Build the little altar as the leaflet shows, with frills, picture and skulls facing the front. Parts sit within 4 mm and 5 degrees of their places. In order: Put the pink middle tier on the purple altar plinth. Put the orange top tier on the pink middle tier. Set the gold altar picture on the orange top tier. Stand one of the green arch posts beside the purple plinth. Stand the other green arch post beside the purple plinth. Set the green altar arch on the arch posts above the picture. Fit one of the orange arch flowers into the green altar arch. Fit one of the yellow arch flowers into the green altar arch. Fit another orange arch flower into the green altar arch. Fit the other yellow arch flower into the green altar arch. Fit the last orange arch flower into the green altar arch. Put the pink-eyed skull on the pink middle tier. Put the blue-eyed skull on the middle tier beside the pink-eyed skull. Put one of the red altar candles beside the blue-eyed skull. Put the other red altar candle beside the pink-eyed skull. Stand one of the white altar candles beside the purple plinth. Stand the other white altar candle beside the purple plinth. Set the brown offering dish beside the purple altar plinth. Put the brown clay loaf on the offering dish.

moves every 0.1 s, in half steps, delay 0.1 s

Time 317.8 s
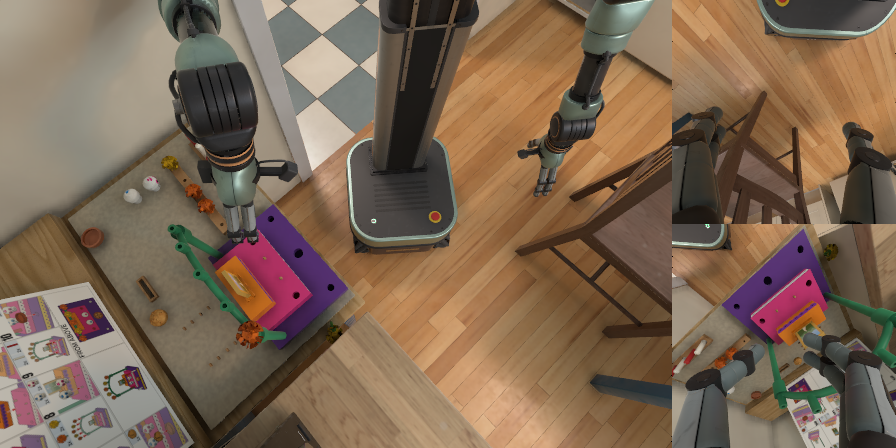C572 R457636289485596475515478404042t500470646i512529646m488529647e438593378 L628741362512599504493497600126t500575645i512426647m488426647e612608380

B532497554
B524497541
B512498521
hold
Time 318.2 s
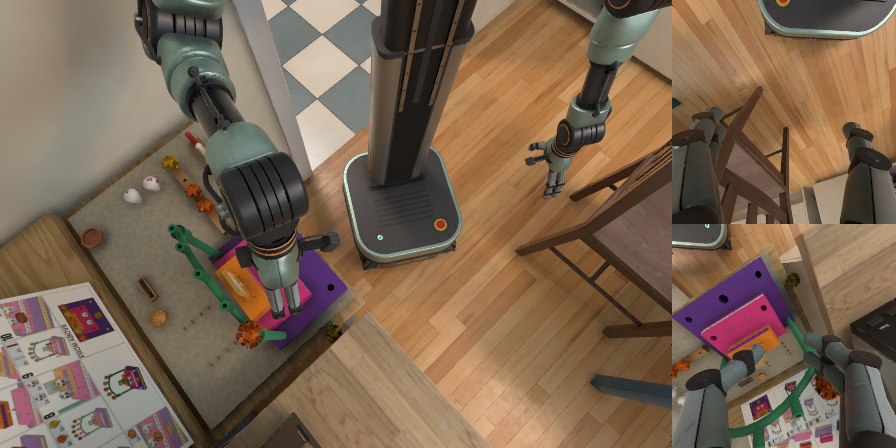C572 R473637263489596475528479406042t500470646i512529646m488529647e441593350 L632742360511599507480496598126t500575645i512426647m488426647e613608378

hold
hold
hold
hold
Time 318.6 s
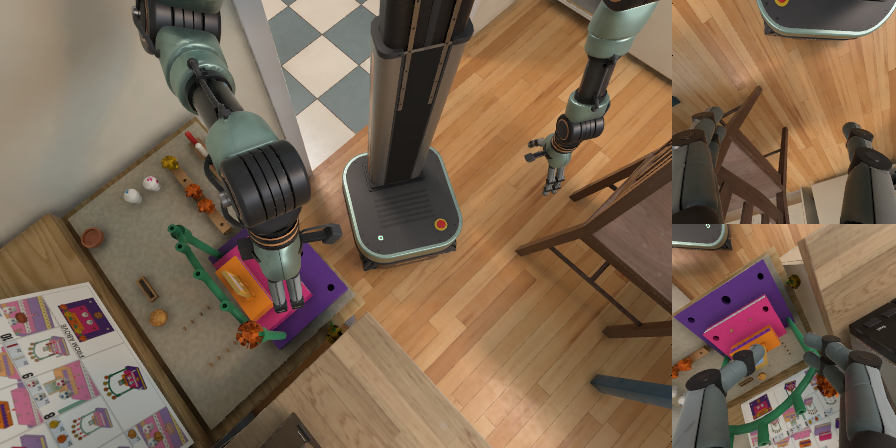C572 R472636266489596474529478407042t500470646i512529646m488529647e441593349 L631741362511599506480497598126t500575645i512426647m488426647e613608378

R504502494
hold
hold
hold
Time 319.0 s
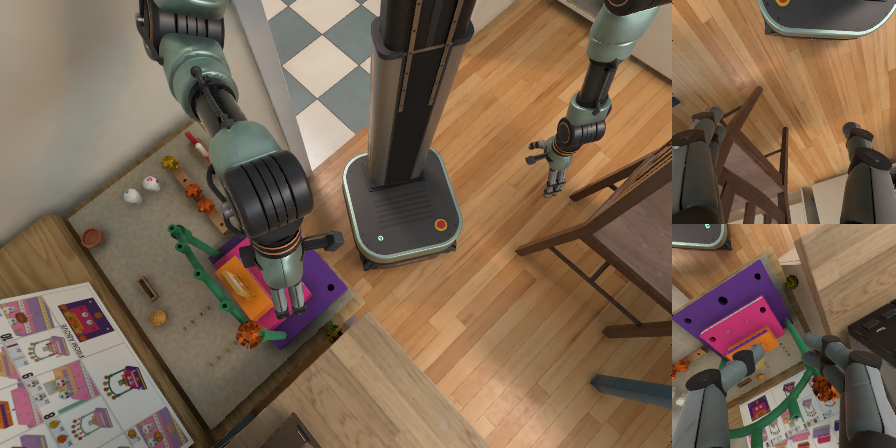C572 R473636264489596474528478407042t500470646i512529646m488529647e441593349 L632742361511599506480496598126t500575645i512426647m488426647e613608378

R504508502500484504500
R508522494500468506500
R512532491502454508500
R512534491503448510500
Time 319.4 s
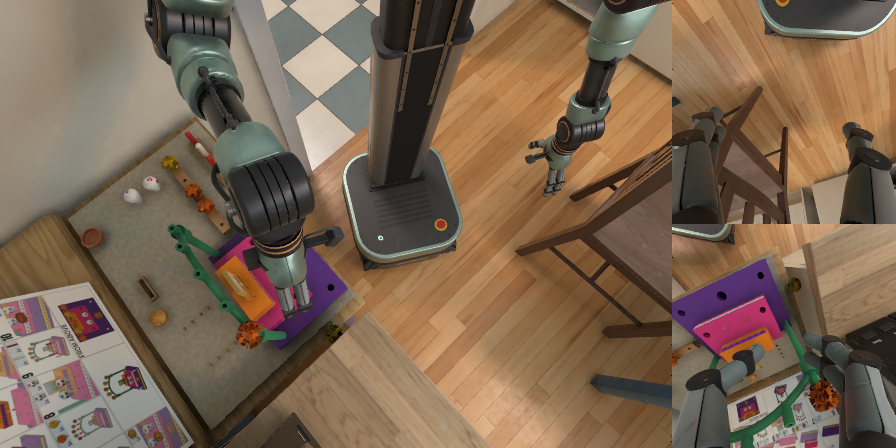C572 R474639264490596473542480412042t500470646i512529646m488529647e443595350 L632742361511599506480496598126t500575645i512426647m488426647e613608378

R512534493501444512500
R510532493501444512500
R510530495501444512500
R510532493503444512500
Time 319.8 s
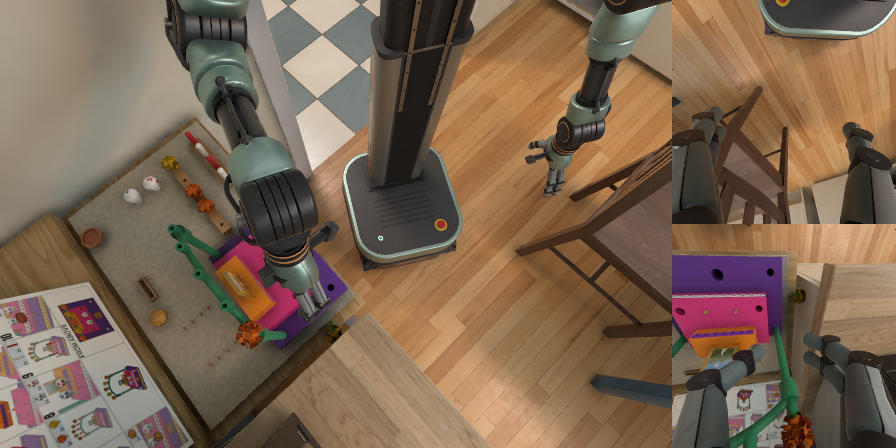C572 R476646262493596472574486434042t500470646i512529646m488529647e448598352 L632742361511599506480496598126t500575645i512426647m488426647e613608378

R510532493503444512500
R512528491501444510500
R510528493501442512500
R510528493503444512500
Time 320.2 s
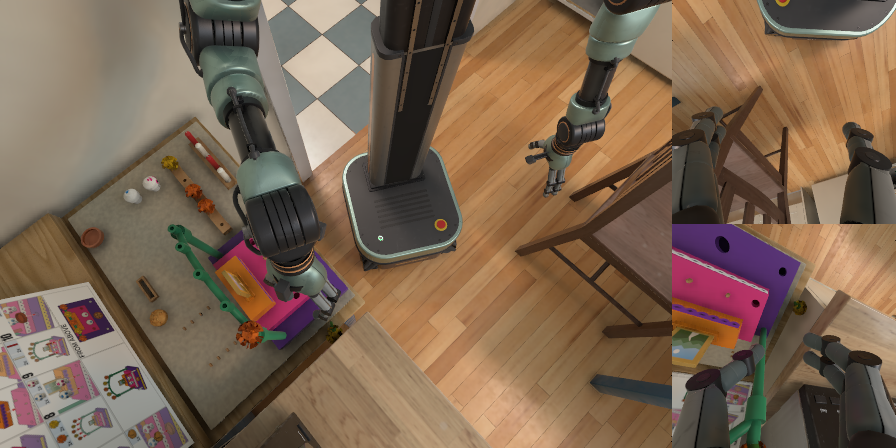C572 R478653260497596471595493469042t500470646i512529646m488529647e452600352 L632742361511599506480496598126t500575645i512426647m488426647e613608378

R510530493503444512500
R510528493501444510500
R510528493501444510500
R510530493503444512500
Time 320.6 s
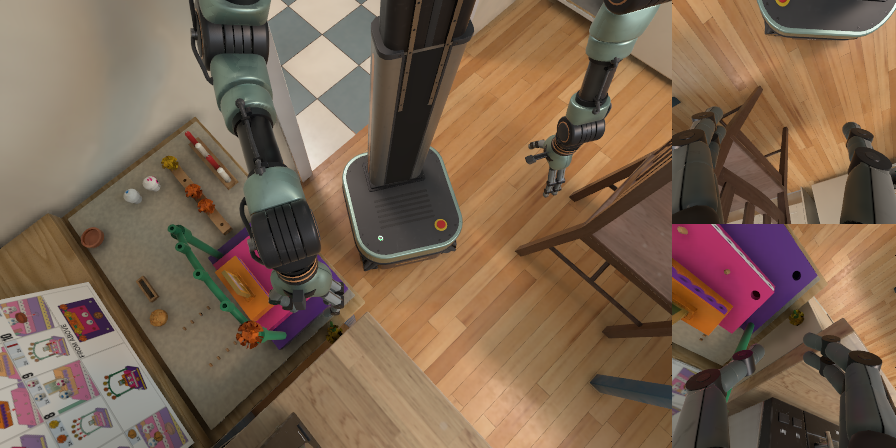C572 R480659259501596472600501508042t500470646i512529646m488529647e456601351 L632742361511599506480496598126t500575645i512426647m488426647e613608378

R510532493503444512500
R510530491501444512500
R512532491501442512500
R512534491503442512500
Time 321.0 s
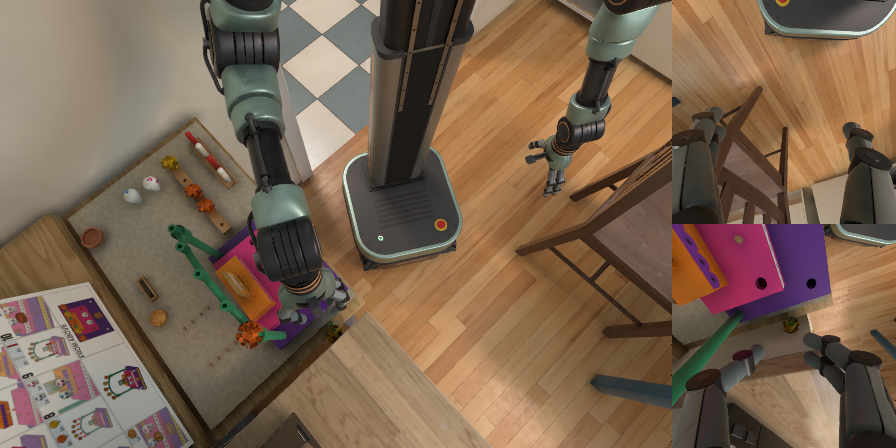C572 R482666257503597474588509546042t500470646i512529646m488529647e460603349 L632742361511599506480496598126t500575645i512426647m488426647e613608378

R513538489503446510500
R513546487503448510500
R513552485500462508500
R511552483498480504500
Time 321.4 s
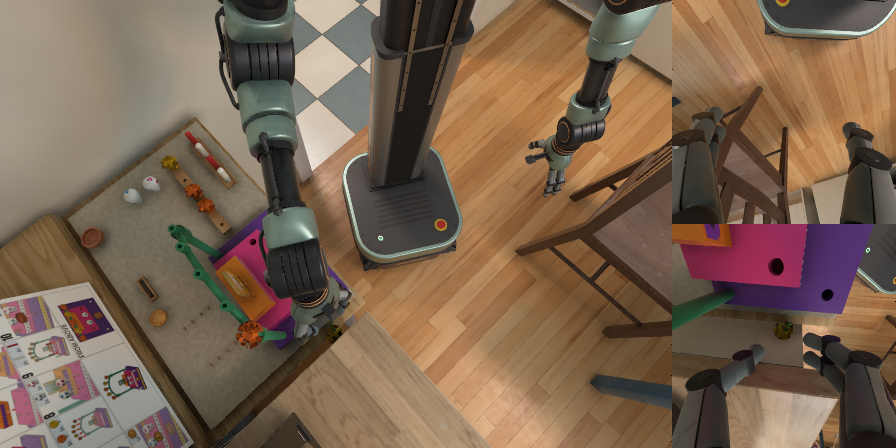C572 R485675254506597478564513575042t500470646i512529646m488529647e466605345 L632742361511599506480496598126t500575645i512426647m488426647e613608378

R509534489
R504512496
hold
hold
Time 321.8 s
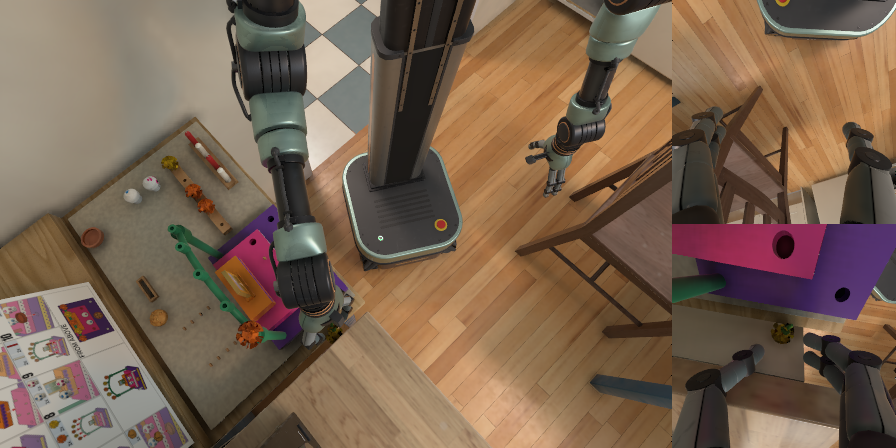C572 R486681252506597478560514579042t500470646i512529646m488529647e470606341 L632742361511599506480496598126t500575645i512426647m488426647e613608378

R498518496500498496500
R495540490500496492500
R497552488499494490500
R499548488499496490500
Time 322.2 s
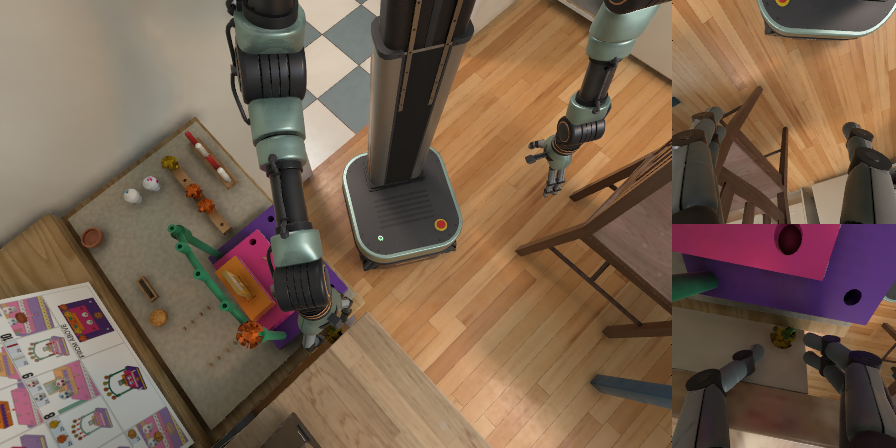C572 R486687251509597478559512580042t500470646i512529646m488529647e470606339 L632742361511599506480496598126t500575645i512426647m488426647e613608378

R501540490
R502532494
R504524498498498500500
R504516498
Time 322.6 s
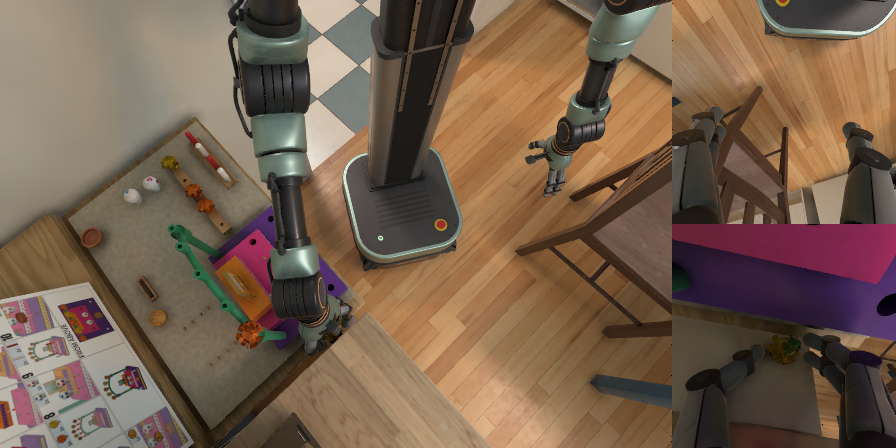C572 R486695248513597478559510580042t500470646i512529646m488529647e472605334 L632742361511599506480496598126t500575645i512426647m488426647e613608378

R502508500500500500500
R500502500
hold
hold
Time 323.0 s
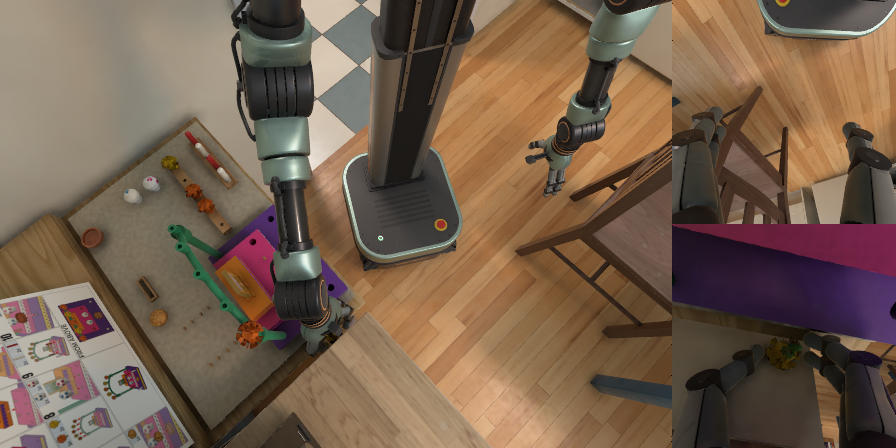C572 R487697248514597478558510581042t500470646i512529646m488529647e473605332 L632742361511599506480496598126t500575645i512426647m488426647e613608378

Rt500505500i500496500m500495500
hold
Rt500506500i500495500m500494500
Rt500506500i500496500m500494500
Rt500506500i500496500m500495500
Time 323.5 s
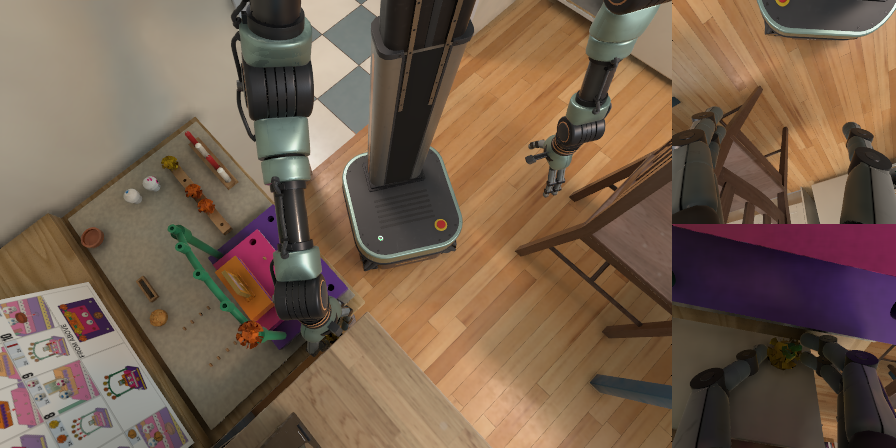C572 R487697248513597478558510581033t500475646i512525646m488525647e473605332 L632742361511599506480496598126t500575645i512426647m488426647e613608378

Rt500501500i500496501m500499500
Ri500496500
Rt500499499i500495500
Ri500494500m500499499
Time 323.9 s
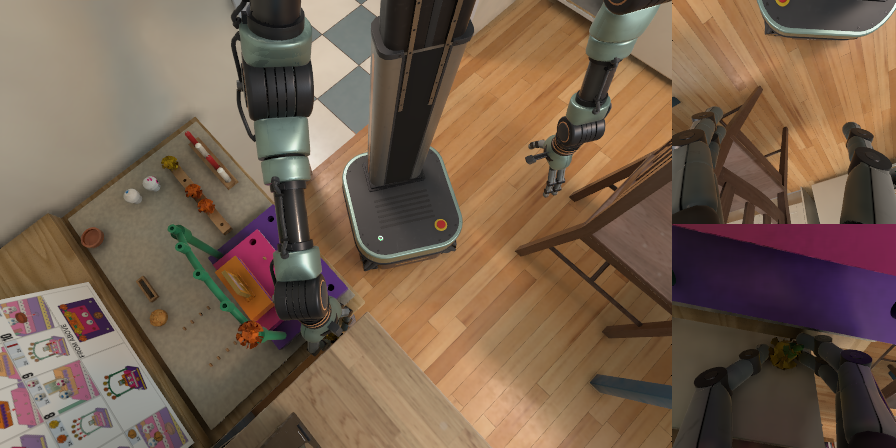C572 R487697248513597478558510581029t500476646i512521647m488524647e473605332 L632742361511599506480496598126t500575645i512426647m488426647e613608378

hold
Rt500504499i500499499m500497499
Rt500508498i500498498m500495499
R500496502t500509498i500497498m500494499
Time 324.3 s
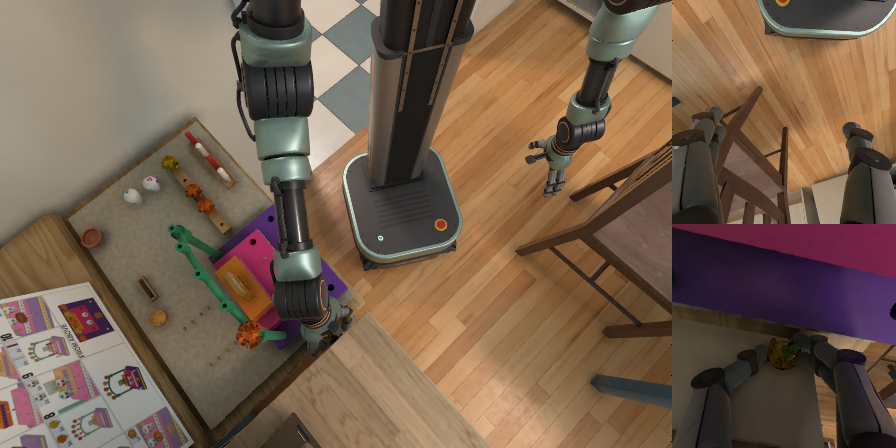C572 R487697248513597478558510581028t500475646i512518647m488523647e473605332 L632742361511599506480496598126t500575645i512426647m488426647e613608378

R498488504t500506499m500495499
R496478506t500504499i500497499
R493464510
R489452517
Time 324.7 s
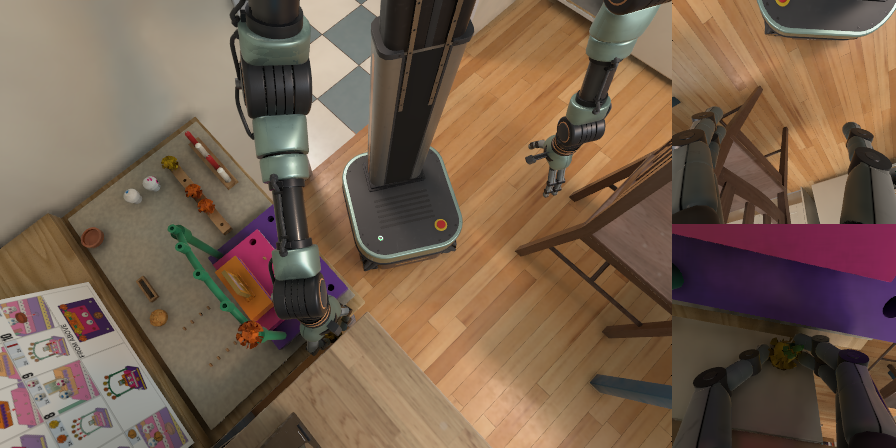C572 R486695248513597478558510581026t500477645i512518646m488523647e472605333 L632742361511599506480496598126t500575645i512426647m488426647e613608378

R487444521
R485440523
R487444521t500505498i500496499
R487450517t500506498m500494498
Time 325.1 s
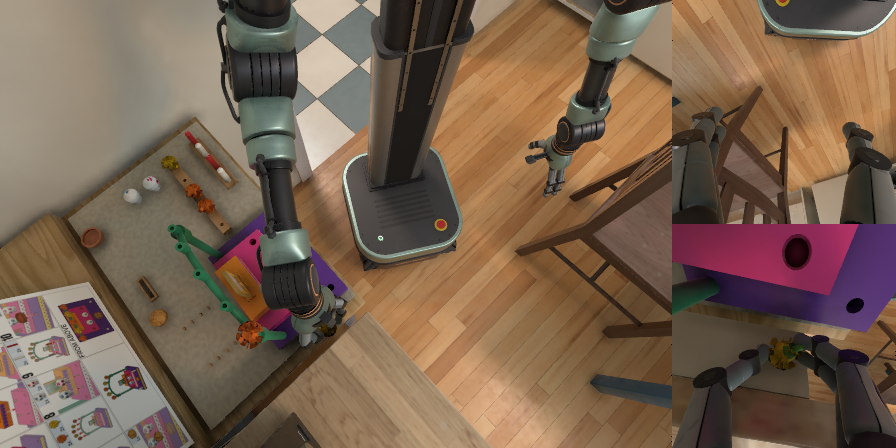C572 R484685252513597478558511581026t500477645i512518646m488523647e466605340 L632742361511599506480496598126t500575645i512426647m488426647e613608378

R493472510
Rt500504499i500497499m500495499
R502498502
hold
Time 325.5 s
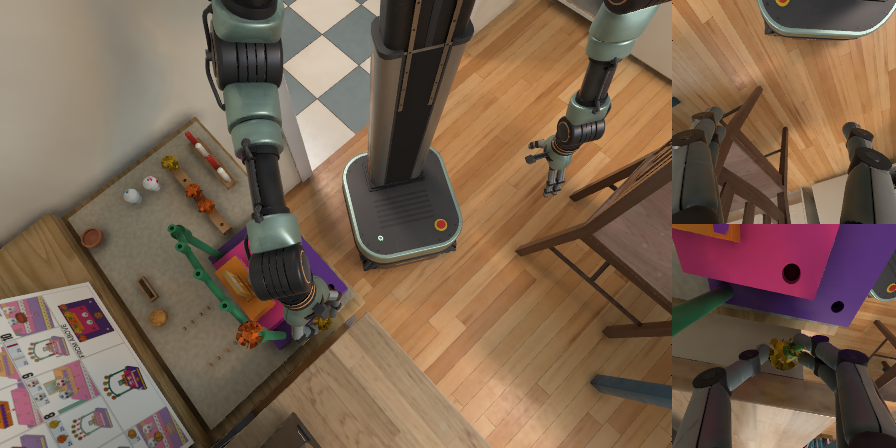C572 R482678254513597478558510581026t500477645i512518646m488522647e461604344 L632742361511599506480496598126t500575645i512426647m488426647e613608378

R498496506
R485488529496506500500
R471478556492514500500
R458470580490522501500
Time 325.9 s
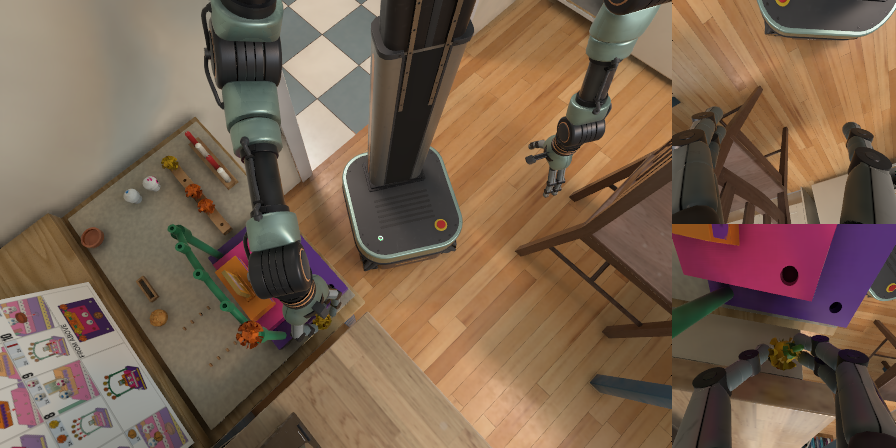C572 R481677256513596477559511580026t500477645i512518646m488523647e460603346 L632742361511599506480496598126t500575645i512426647m488426647e613608378

R453466593488526501500
R447470597488532501500
R443476593490538499500t500505499
R438486585490544497500t500506499i500496499m500494498
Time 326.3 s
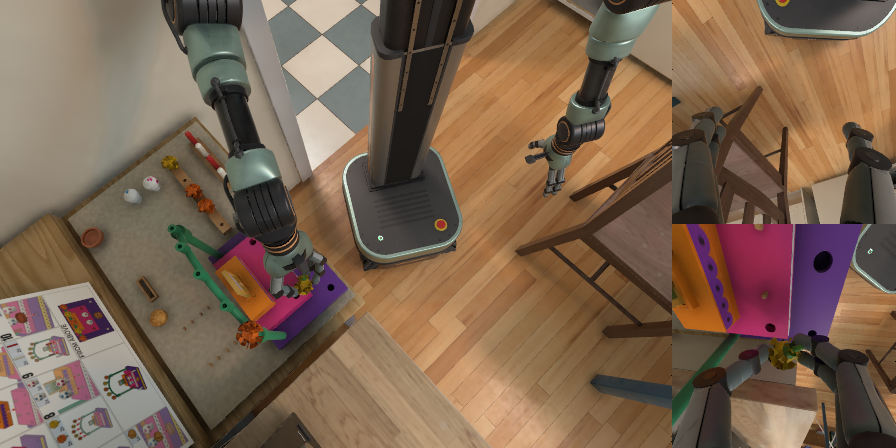C572 R472671273507594468573517566026t500477645i512518646m488523647e444593364 L632742362511599506480496598126t500575645i512426647m488426647e613608378

R438494577492548494500t500505499i500497499
R438502569492550494500t500506498i500496499
R437508561494552492500
R435512558494554492500t500505498i500497499
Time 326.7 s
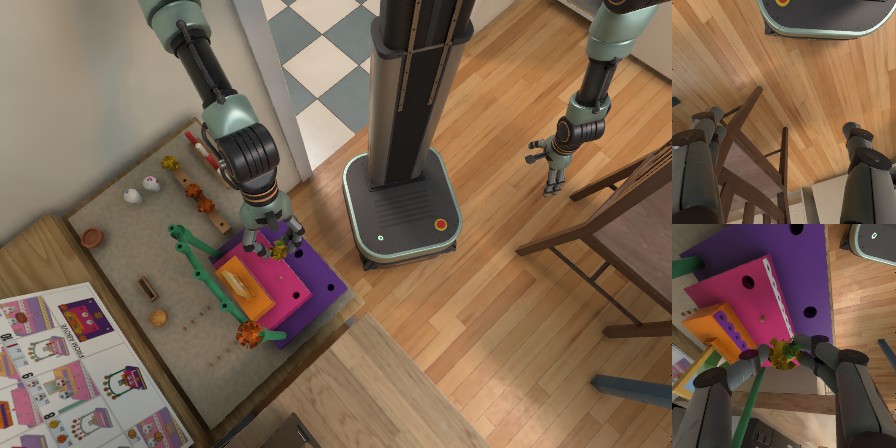C572 R459670289498592461590518539026t500477646i512518646m488522647e430577375 L632742361511599506480496598126t500575645i512426647m488426647e613608378

R433516554496556492500t500504499m500495499
R431516550494558492500i500498499
R430516542494558492500t500505499i500497499
R426516534494558494500i500498500m500496499
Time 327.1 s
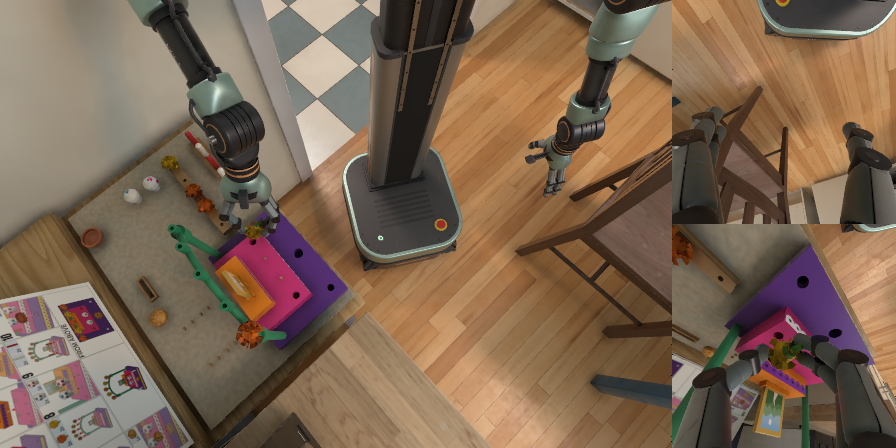C572 R446673300488591460599514501026t500477645i512518646m488522647e425568378 L632742361511599506480496598126t500575645i512426647m488426647e613608378

R425516526494558494500m500495499
R425514518494558496500
R423512512494558496500t500504499i500497499
R420512504492558498500
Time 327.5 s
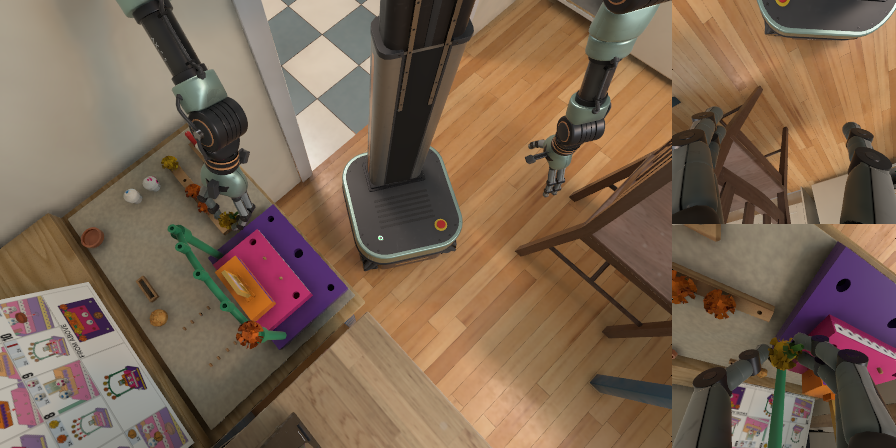C572 R430676307476590463592509461026t500477645i512518647m488522647e422565377 L632742361511599506480496598126t500575645i512426647m488426647e613608378

R418514502492558498500
R418514502494558498500
R418514500494558498500
R414514501492558498500
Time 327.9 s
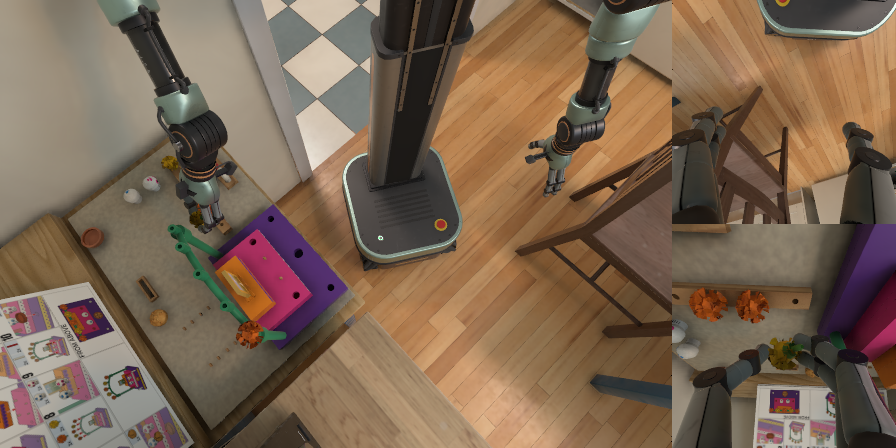C572 R413679308464589471569504428026t500477646i512518647m488522647e421565373 L632742361511599506480496598126t500575645i512426647m488426647e613608378

R414514503492556498500
R414516503492556498500
R414518503492556498500
R420522502492552498500
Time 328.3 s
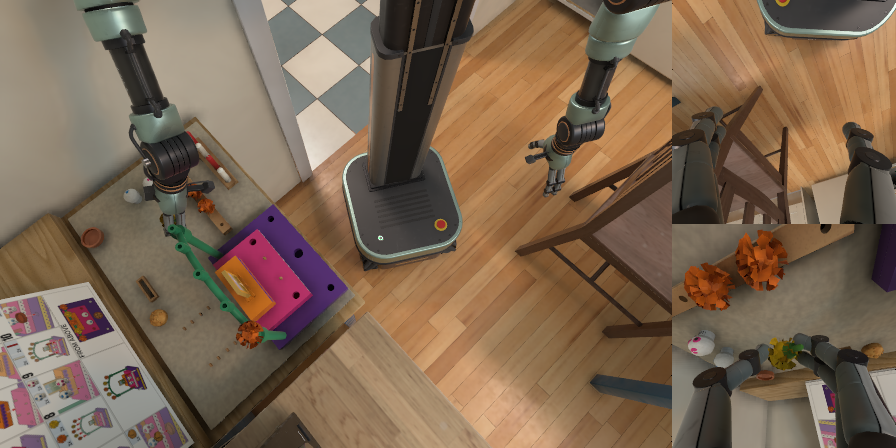C572 R394683309456588483534499406026t500477646i512518647m488522647e421568367 L632742361511599506480496598126t500575645i512426647m488426647e613608378

R426528502494548498500
R452538503496530498500t500505499m500495498
R478542501498514500500t500506498i500497499m500494498
R498532502i500496499
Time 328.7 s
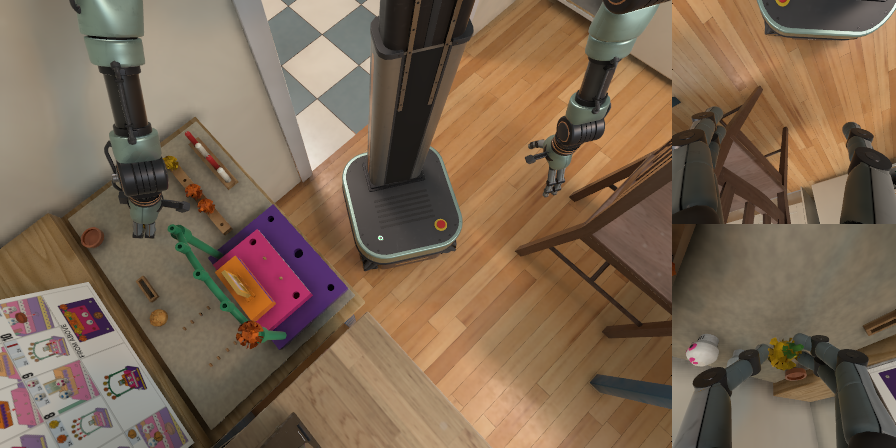C572 R380689309453588494503494400026t500477646i512518647m488522647e425576361 L632742361511599506480496598126t500575645i512426647m488426647e613608378

R502518502
R502504502t500504499i500498499m500495499
hold
hold
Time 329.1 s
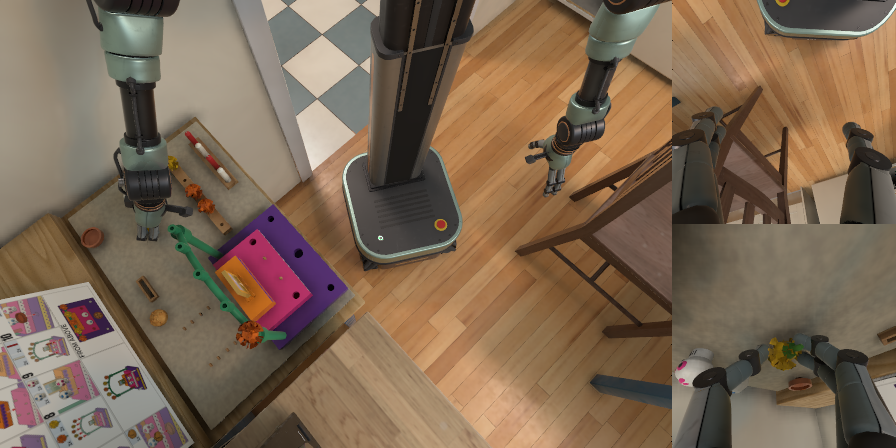C572 R379694310453588494501494400026t500477645i512518646m488522646e429582359 L632742361511599506480496598126t500575645i512426647m488426647e613608378

hold
hold
R502496498
hold
hold
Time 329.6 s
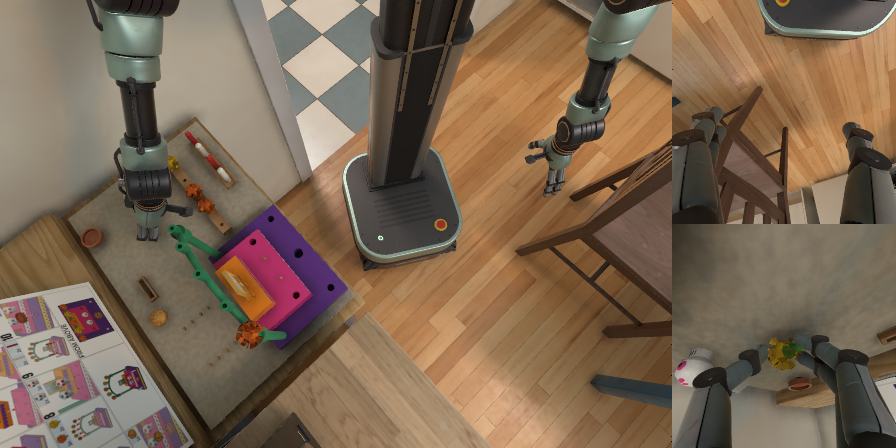C572 R379694309453588494501494400026t500477645i512518646m488522647e429582359 L632742361511599506480496598126t500575645i512426647m488426647e613608378

hold
R502500502
hold
R502500502
R500500500
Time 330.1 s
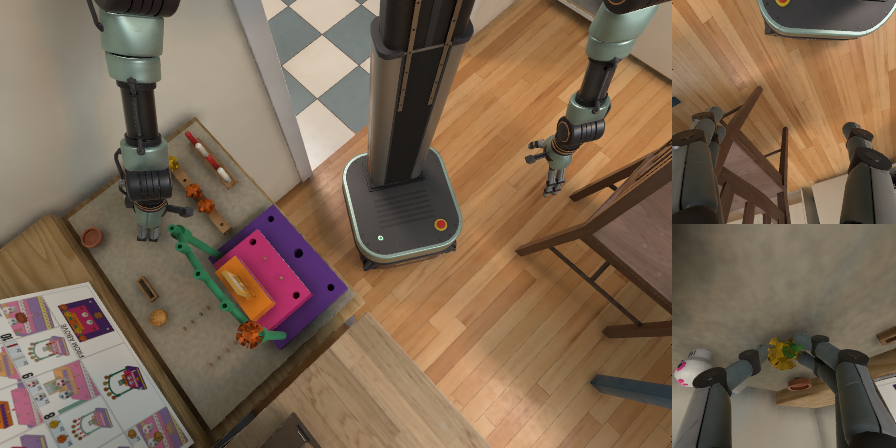C572 R380694309453588494501494400026t500477645i512518646m488522647e429582359 L632742361511599506480496598126t500575645i512426647m488426647e613608378

hold
hold
Rt500504499m500496499
Rt500501500i500499500m500499500
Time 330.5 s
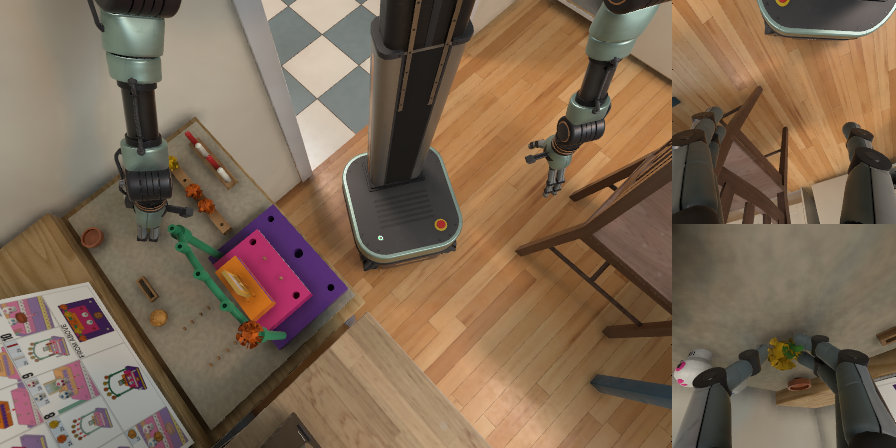C572 R379694309453588494501494400026t500477645i512518646m488522647e429582359 L632742361511599506480496598126t500575645i512426647m488426647e613608378

Rt500499500i500501500m500501500
Rt500498500i500502500m500502500
Rt500497500i500504500m500504500
Rt500496500i500505500m500505500
Rt500492500i500512500m500508500
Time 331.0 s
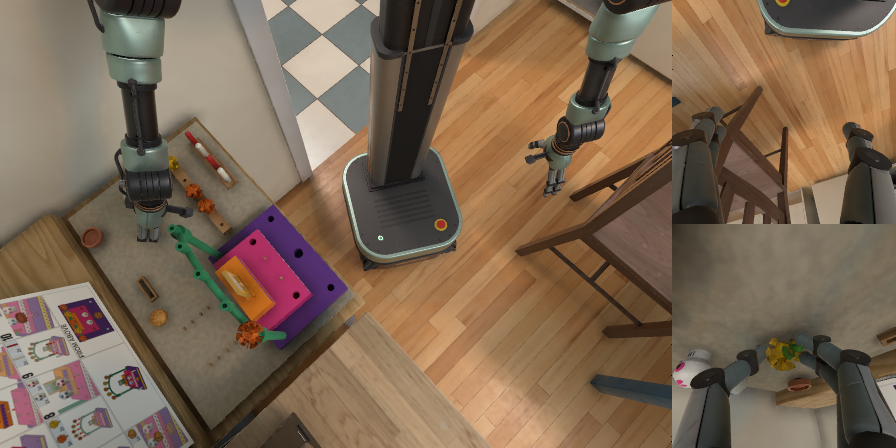C572 R379694309453588494501494400032t500474646i512520646m488525647e430582359 L632742361511599506480496598126t500575645i512426647m488426647e613608378

Rt500494500
hold
hold
R502494502
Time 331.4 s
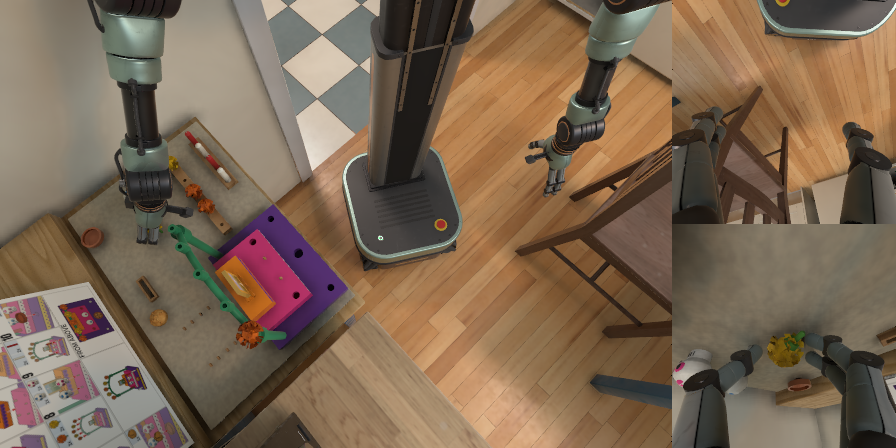C572 R379694309453588494501494400047t500467646i512531646m488532647e430582359 L632742361511599506480496598126t500575645i512426647m488426647e613608378

R502478502
R500462500498502498500
R502458500493510488500
R504464500489520477500
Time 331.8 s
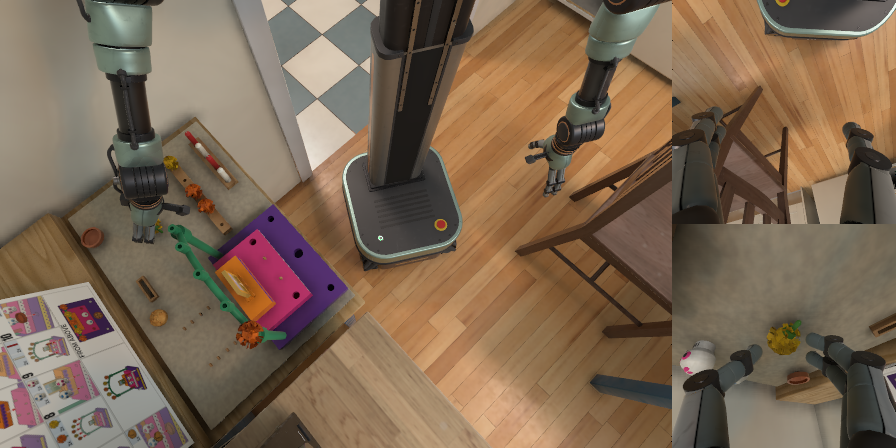C572 R379690309454588494500493400047t500467646i512532646m488532647e426578360 L632742361511599506480496598126t500575645i512426647m488426647e613608378

R504472498482526467500
R504482498480530463500
R504486498480530465500
R504486498480528467500
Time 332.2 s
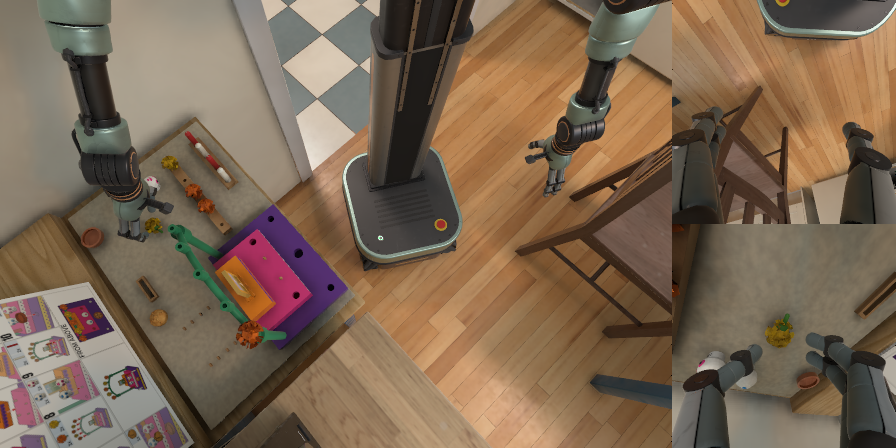C572 R380685309473596489479483404047t500467646i512532646m488532647e419568359 L632742361511599506480496598126t500575645i512426647m488426647e613608378

R504486498482526471500
R504488498485522475500
R504492498489516483500
R502494500
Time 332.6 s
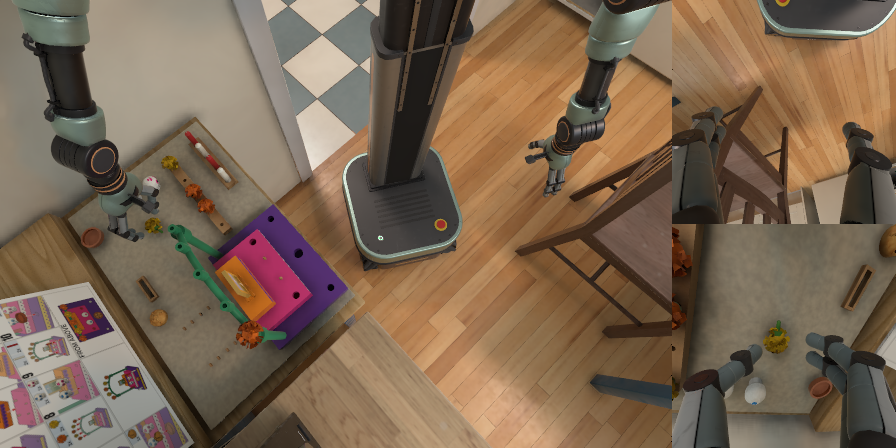C572 R381683308489597481459478411047t500467646i512532646m488532647e417563358 L632742361511599506480496598126t500575645i512426647m488426647e613608378

hold
R504498502500500498500 L502500500
hold
R502498502500500500500
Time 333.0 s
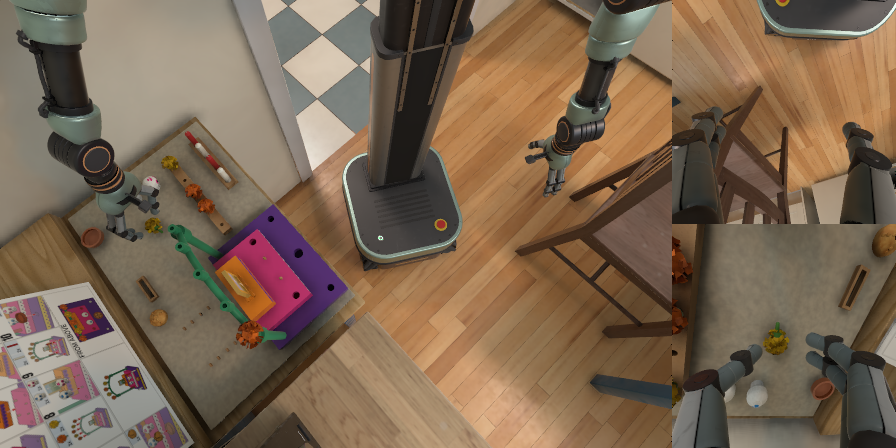C572 R381683308491597480457478412047t500467646i512532646m488532647e416563358 L632742361511599506480496598126t500575645i512426647m488426647e613608378

hold
hold
R500498502500502498500
R496502506495510490500
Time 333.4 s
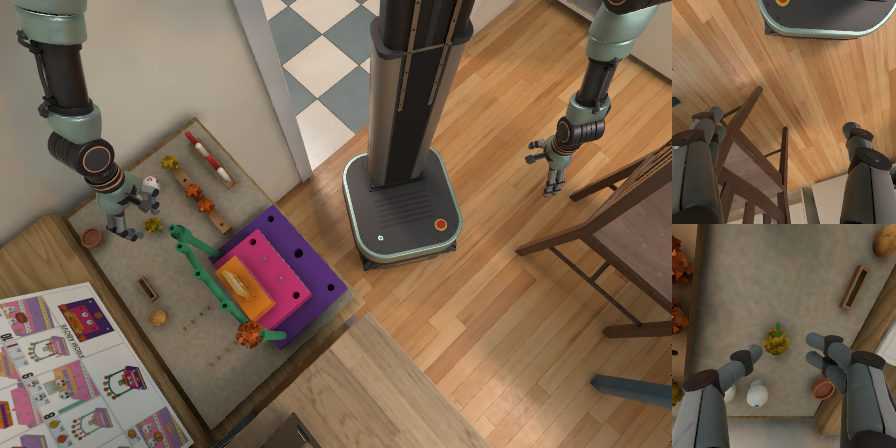C572 R381683308491597480457478412047t500467646i512532646m488532647e416563358 L632742361511599506480496598126t500575645i512426647m488426647e613608378

R492508508491518482500
R492528506489516483500
R496548504493508488500
R502552502
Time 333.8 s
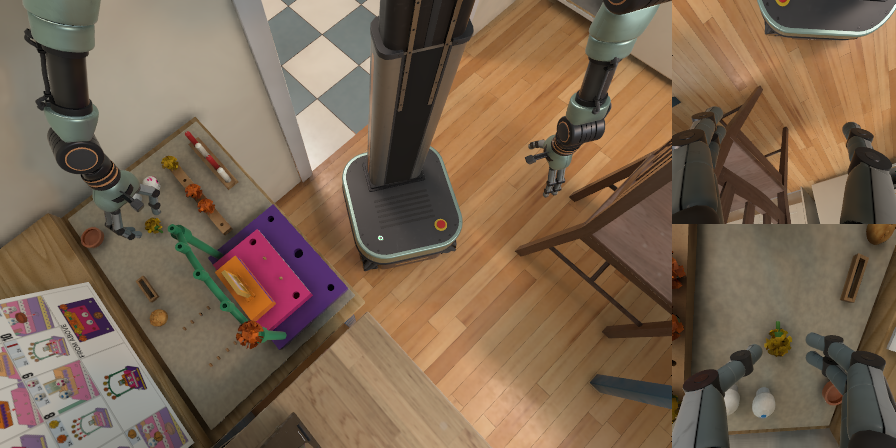C572 R380687309499597475447478418047t500467646i512532646m488532647e419568358 L632742361511599506480496598126t500575645i512426647m488426647e613608378

R504538500498502500500
R502520500
hold
hold
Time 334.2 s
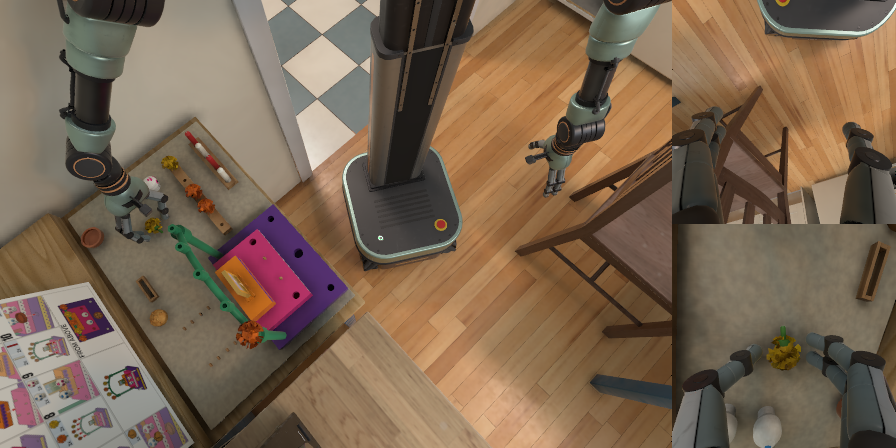C572 R380694309500597474446478419047t500467645i512532646m488532647e426579352 L632742361511599506480496598126t500575645i512426647m488426647e613608378

hold
Rt500504500i500496500m500495500
Rt500505500
Ri500496500m500495500
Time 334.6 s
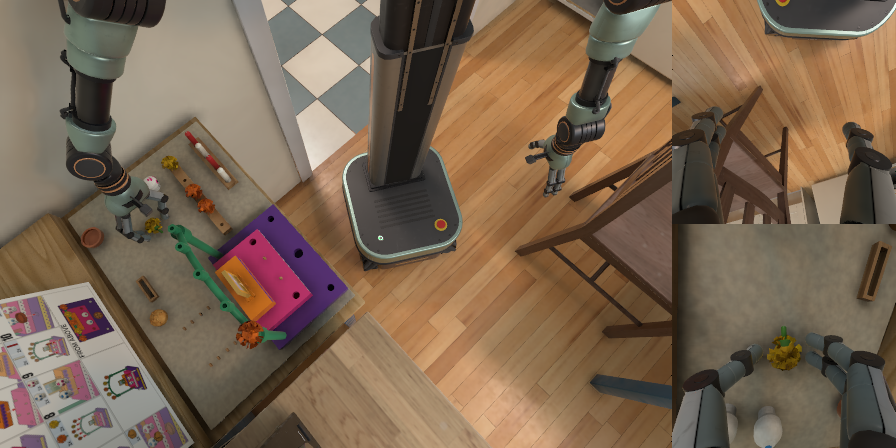C572 R380694309500597474446478419045t500468645i512530646m488530647e426579352 L632742361511599506480496598126t500575645i512426647m488426647e613608378

Rt500505500i500496500m500495500
Rt500505500i500496500m500495500
Rt500505500i500496500m500495500
Rt500505500i500496500m500495500
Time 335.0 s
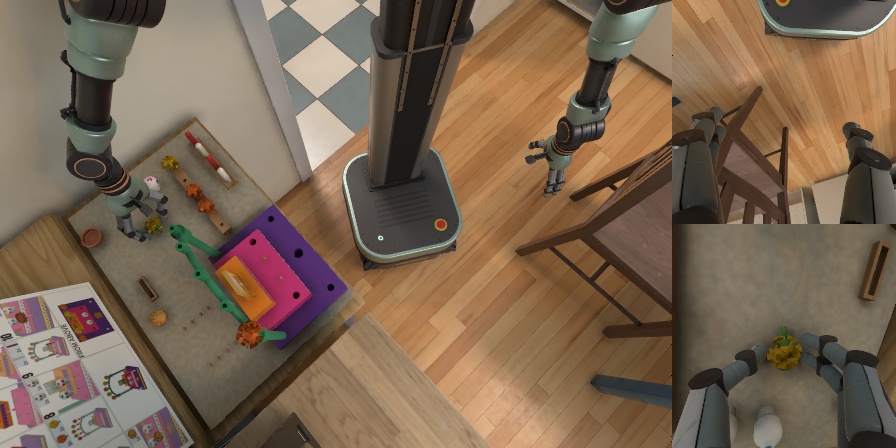C572 R380694309500597474446478419034t500473645i512525646m488524647e426579352 L632742361511599506480496598126t500575645i512426647m488426647e613608378

R502498500500500500500t500505500i500496500m500495500
Rt500499500i500496501m500499500
Rt500499500i500496501
Ri500495500m500500499
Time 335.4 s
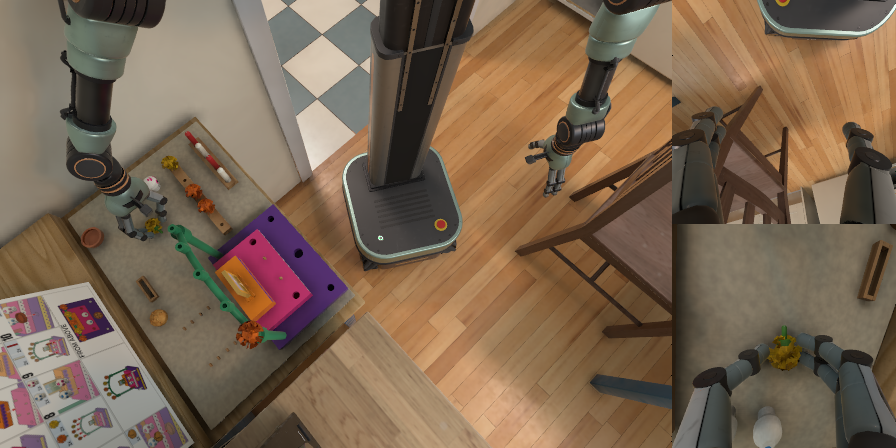C572 R380694309500597474446478419029t500475646i512521647m488523647e426579352 L632742361511599506480496598126t500575645i512426647m488426647e613608378

Ri500494500
Ri500494500
Rt500504499i500498499m500497499
Rt500507498i500497498m500495499
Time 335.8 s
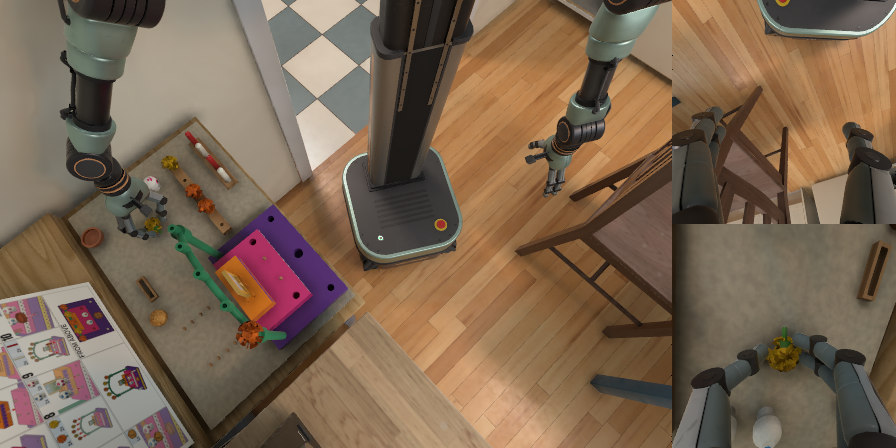C572 R380694309500597474446478419028t500475646i512516647m488523646e426579352 L632742361511599506480496598126t500575645i512426647m488426647e613608378

Rt500508498m500494499
R502496502i500497499
R500484502
R502470500500498502500i500496499
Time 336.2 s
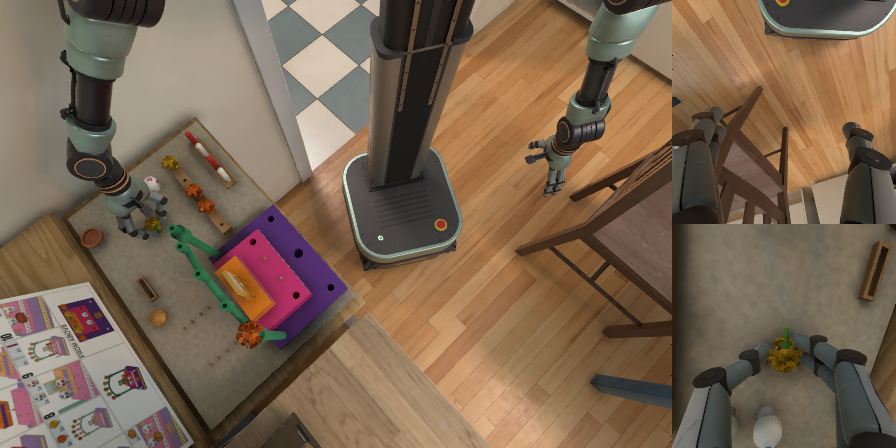C572 R380694309500597474446478419025t500477645i512516646m488522647e426579352 L632742361511599506480496598126t500575645i512426647m488426647e613608378

R516458499502492502500
R538454498504482504500
R568464496506466506500
R594478495508452508500
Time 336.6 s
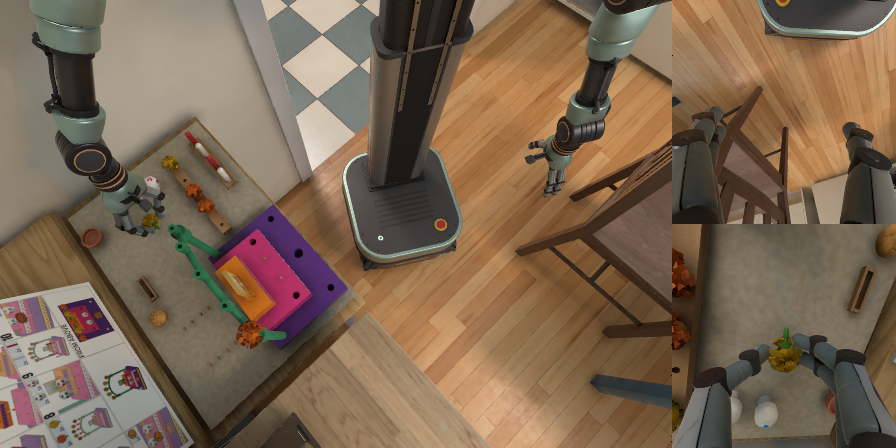C572 R384686308499597476453479414025t500477645i512516646m488522647e420569358 L632742361511599506480496598126t500575645i512426647m488426647e613608378

R608482494509448510500
R606478496509450512500
R604470501509454512500
R602466503509458512500
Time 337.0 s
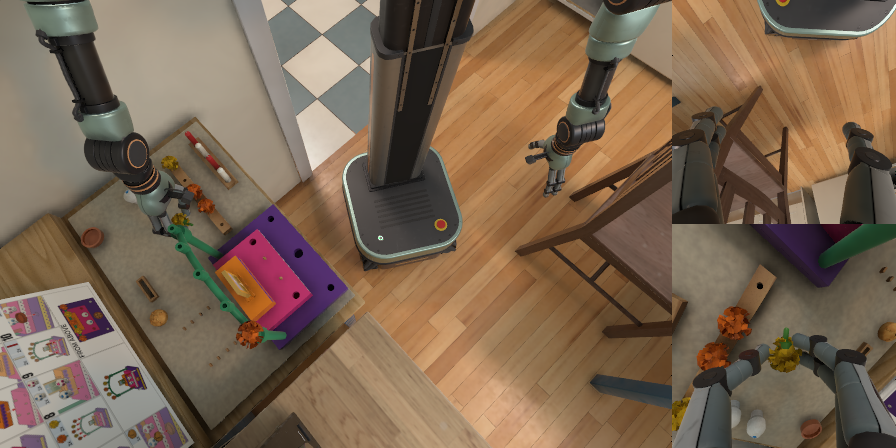C572 R405682307499598482487482402025t500477645i512516646m488522647e415559360 L632742361511599506480496598126t500575645i512426647m488426647e613608378

R606458502509458514500
R606454500507460516500
R602446491501460520500
R597438477493460524500
